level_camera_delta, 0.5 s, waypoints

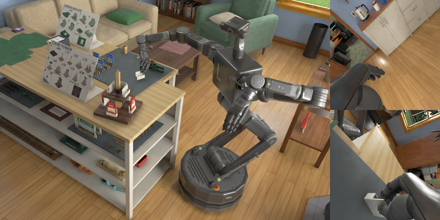R -91 1110 1913, -33 89 -31, 68 0 -73, 0, tips 16 38 124, 24 53 125, 6 51 125, -10 41 57, -22 41 51. L 377 890 1102, 0 100 0, 65 0 76, 96, tips 15 12 123, 21 -106 124, 4 -106 125, -13 -107 122, -28 -104 102. Base. Camera 1183, 4 60 80, 100 -7 0

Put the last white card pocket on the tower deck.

R491388467503513503500t501510497i499496498m500495498r499501499l500500499 L500500500 B500500500
